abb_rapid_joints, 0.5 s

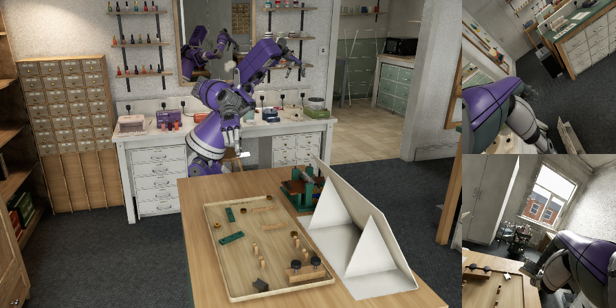R joints 72 131 -64 67 85 -36 57, 146 -874 1171, 20 -41 -89, -5 -91 40, 9, tips 15 31 124, 15 64 125, 7 45 62, -10 43 56. L joints 146 78 -62 112 84 -114 47, 402 380 1205, 0 0 -100, -94 -34 0, 96, tips 15 12 123, 21 -106 124, 4 -106 125, -13 -107 122. Torso joints 374. Base. Camera 241 -1890 1580, -11 92 -37, 99 11 -2
T_ROB_R: MoveAbsJ [71.5,131.2,-63.9,66.6,84.8,-36.2,57.5], vmax, fine, tool0;
T_ROB_R: g_MoveTo 8.7;
T_ROB_R: Set_thumb [15.1,31.0,123.6];
T_ROB_R: Set_index [15.2,64.0,125.1];
T_ROB_R: Set_middle [6.5,45.4,62.3];
T_ROB_R: Set_ring [-10.1,42.6,55.5];
T_ROB_L: MoveAbsJ [146.0,77.6,-62.5,112.2,84.4,-114.0,47.3], vmax, fine, tool0;
T_ROB_L: g_MoveTo 96.0;
T_ROB_L: Set_thumb [15.1,12.0,123.1];
T_ROB_L: Set_index [21.1,-105.7,124.2];
T_ROB_L: Set_middle [4.0,-106.2,125.3];
T_ROB_L: Set_ring [-12.5,-106.9,121.6];
Set_torso [374.4];
Set_base [0.0,0.0,0.0];

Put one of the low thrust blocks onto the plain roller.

T_ROB_R: MoveAbsJ [75.7,128.0,-62.8,76.8,78.9,-41.4,60.0], vmax, fine, tool0;
T_ROB_R: g_MoveTo 0.0;
T_ROB_R: Set_thumb [19.7,69.1,104.6];
T_ROB_R: Set_index [24.2,22.1,100.2];
T_ROB_R: Set_ring [-10.1,42.7,55.4];
T_ROB_L: MoveAbsJ [146.1,77.5,-62.4,112.0,84.4,-114.1,47.2], vmax, fine, tool0;
Set_torso [373.5];
